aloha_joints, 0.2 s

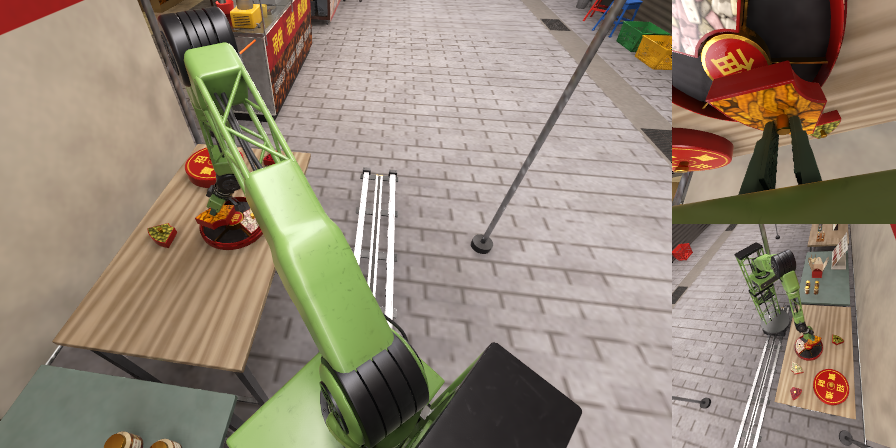R joints 12 60 105 -73 -23 29, 924 -97 904, 41 29 -86, -57 82 0, 17. Torso joints 863. Base. Camera -3 141 1782, 48 -46 -75, -69 -72 0
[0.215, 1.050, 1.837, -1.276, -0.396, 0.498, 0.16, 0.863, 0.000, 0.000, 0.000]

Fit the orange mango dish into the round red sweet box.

[0.233, 1.067, 1.757, -1.576, -0.430, 0.666, 0.00, 0.863, 0.000, 0.000, 0.000]
